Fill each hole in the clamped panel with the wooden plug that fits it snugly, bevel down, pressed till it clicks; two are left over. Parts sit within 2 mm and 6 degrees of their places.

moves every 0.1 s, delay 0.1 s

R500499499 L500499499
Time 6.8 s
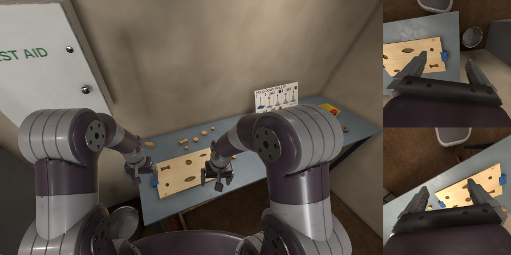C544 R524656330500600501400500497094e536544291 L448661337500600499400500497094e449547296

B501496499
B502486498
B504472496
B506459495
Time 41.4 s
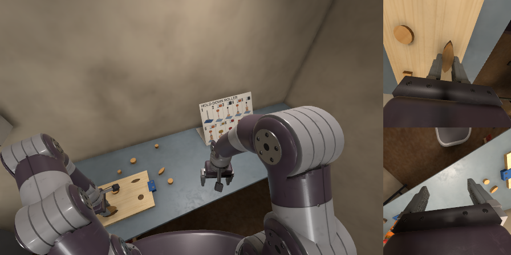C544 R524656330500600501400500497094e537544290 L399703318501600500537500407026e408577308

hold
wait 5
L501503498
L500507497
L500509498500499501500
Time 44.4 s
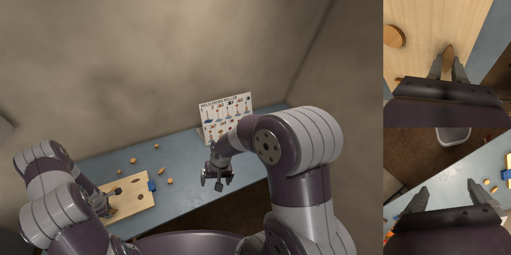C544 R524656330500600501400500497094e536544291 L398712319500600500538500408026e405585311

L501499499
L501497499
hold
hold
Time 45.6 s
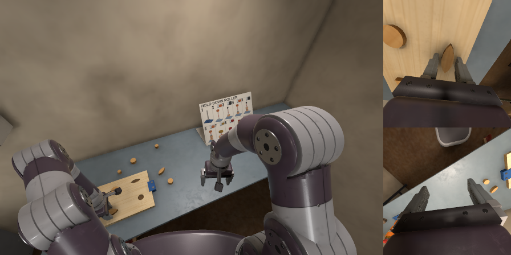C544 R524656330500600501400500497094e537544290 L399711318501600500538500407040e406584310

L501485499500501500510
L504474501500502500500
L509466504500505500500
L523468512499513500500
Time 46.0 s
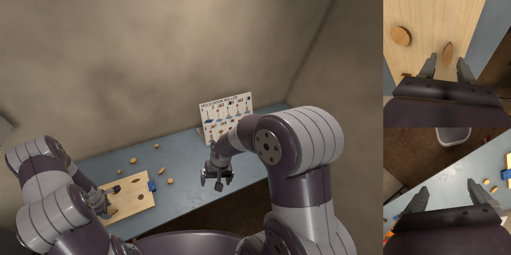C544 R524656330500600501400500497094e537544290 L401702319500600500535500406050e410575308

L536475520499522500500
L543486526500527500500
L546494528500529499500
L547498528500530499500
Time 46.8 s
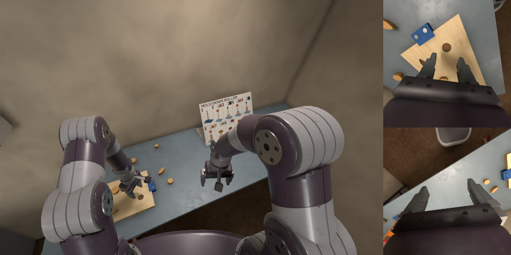C544 R524656330500600501400500497094e536544290 L433695339500600499462499407050e436570318

L547500528501530499500
L547500527500530499500
L547501527500530499500
L545505526500528499500
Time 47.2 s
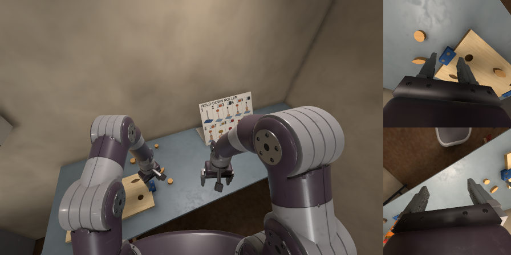C544 R524656330500600501400500497094e536544290 L452695350499600499426498433050e450573323

L541510524501526499500
L532516518501519499500
L521519512501511499500
L510517506
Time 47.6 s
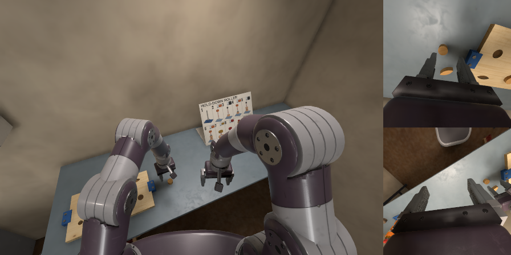C544 R524656330500600501400500497094e536544290 L467700359499600499409499459050e461579327

L504512502
hold
hold
L500500499500500500500
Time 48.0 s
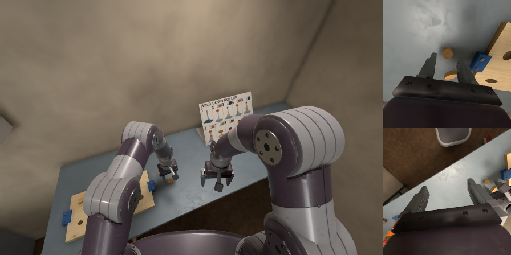C544 R524656330500600501400500497094e536544290 L469704360500600499408500461050e463584329

hold
hold
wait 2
L499499499
hold
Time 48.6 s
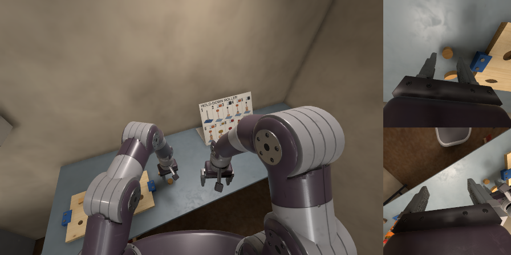C544 R524656330500600501400500497094e536544290 L469705360500600499408499461050e463585329

L499499499
hold
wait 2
L500504499
L500510498
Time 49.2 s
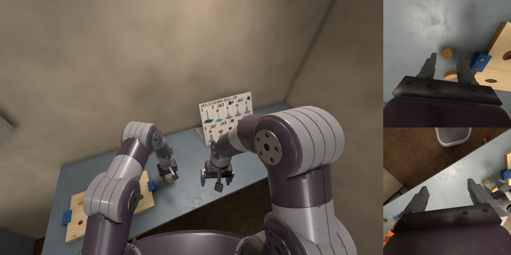C544 R524656330500600501400500497094e536544290 L468704360500600499408499461050e463585329

L500516498
L500519499
L500515500
L500509499
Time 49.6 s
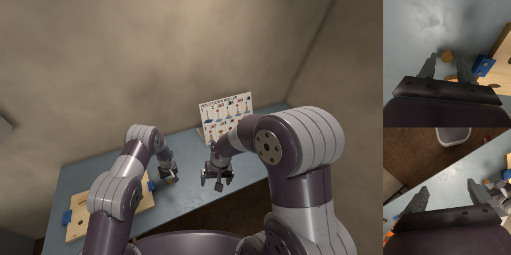C544 R524656330500600501400500497094e536544290 L468711360500600499408499461050e463590331

L500504499
hold
hold
L500499499500500499460
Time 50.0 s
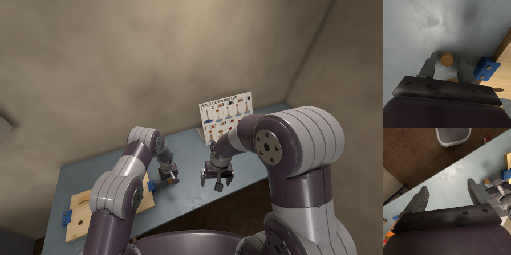C544 R524656330500600501400500497094e536544290 L468714360500600499408499461050e463592332

L500499499500500499460
L500499499500500500460
L500499500501500500490
L500499500501500500490
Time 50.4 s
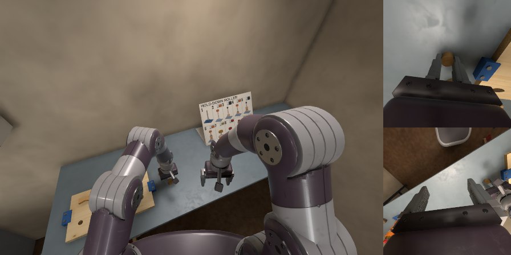C544 R524656330500600501400500497094e536544290 L468714360500600499408500461028e463592332

L500499499500500500490
hold
hold
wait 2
L500492499
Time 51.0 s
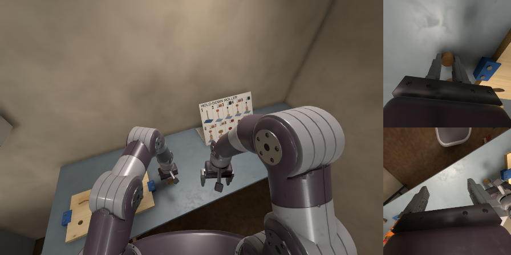C544 R524656330500600501400500497094e536544290 L469714360500600499408500461028e463592332

L499483498
L496470496500503500500
L490460492500506500500
L476463484499512500500
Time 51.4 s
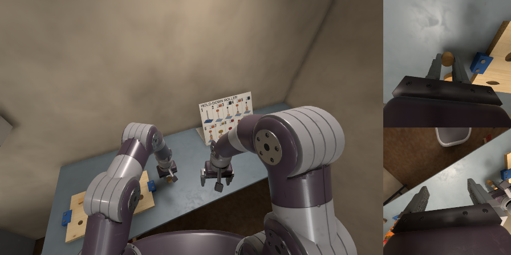C544 R524656330500600500400500497094e536544290 L467705359501600500407501464028e462586329

L462473475499517500500
L453486470499519501500
L451495469499519501500
L451501468499519501500
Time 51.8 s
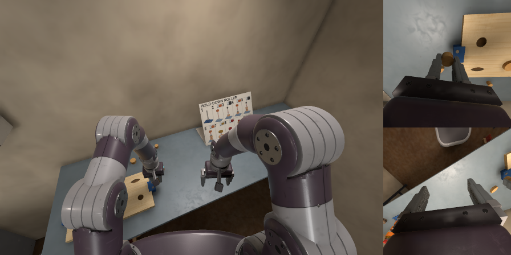C544 R524656330500600501400500497094e536544290 L449695349501600500400501491028e449573322

L453505469500518501500
L462511474500514501500
L472516481499510501500
L485516490
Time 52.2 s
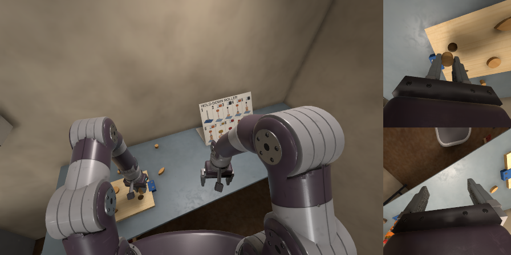C544 R524656330500600501400500497094e537544290 L434698339501600500401501510028e439573320

L495513495500502501500
L500507498
hold
hold
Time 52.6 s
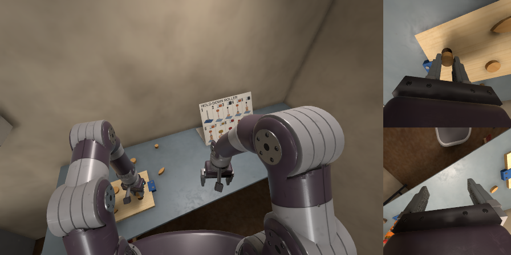C544 R524656330500600501400500497094e536544290 L432703338500600499401500513028e436577322

hold
hold
hold
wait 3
L500504499
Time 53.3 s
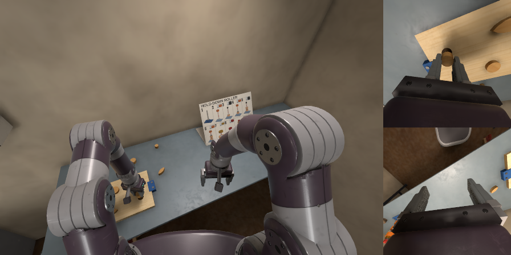C544 R524656330500600501400500497094e536544290 L432703338500600499401500513028e436577322

L501509499500499500500
L501510499
L501509499500499500500
L500507499500497500500
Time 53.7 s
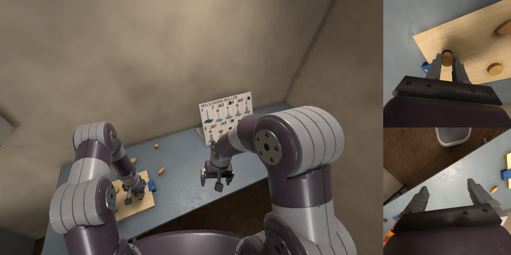C544 R524656330500600501400500497094e536544290 L432707338500600499401500512028e435581324

L500504499500495500500
L501502499500493500500
L501501499500493500500
L500501499500493500500
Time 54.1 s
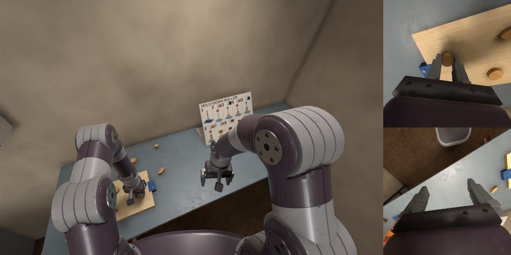C544 R524656330500600501400500497094e537544290 L432709338500600499400500504028e435582324

L500502499500492500500
L501503499500490500500
L500503499500489500500
L500501499500492500500
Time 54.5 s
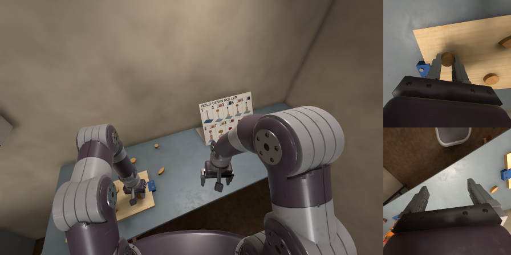C544 R524656330500600501400500497094e536544290 L432710338501600499400500491028e435583325

hold
hold
L500502499
L500505499
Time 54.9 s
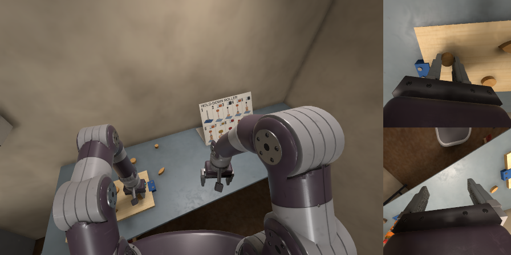C544 R524656330500600501400500497094e536544290 L432710337501600499401500486028e435584325

L500509499
L500512499
L500512499
L500512499500500500500
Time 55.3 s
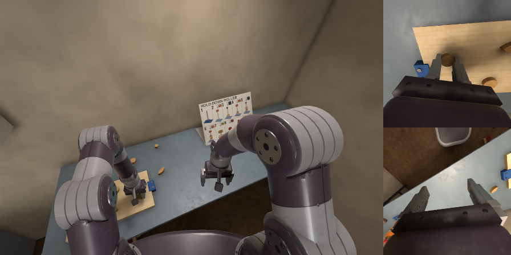C544 R524656331500600501400500497094e536544291 L431712339500600499401500486029e434586327

hold
hold
L500506499
L500502499
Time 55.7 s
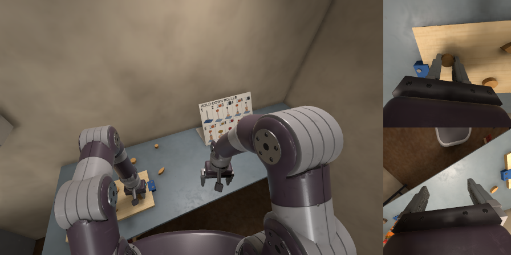C544 R524656330500600501400500497094e536544291 L431712339500600499401500486028e434586327

L500499499
L500498499
L500497499
hold
hold
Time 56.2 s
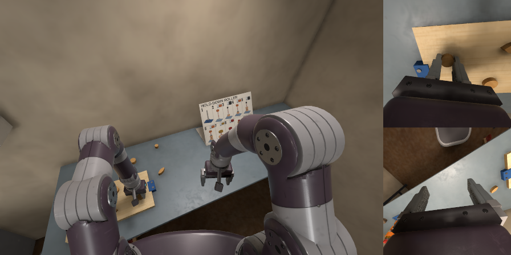C544 R524656330500600501400500497094e536544290 L432712337500600499401500486028e435585326

L500497499500500500514
hold
hold
hold
hold
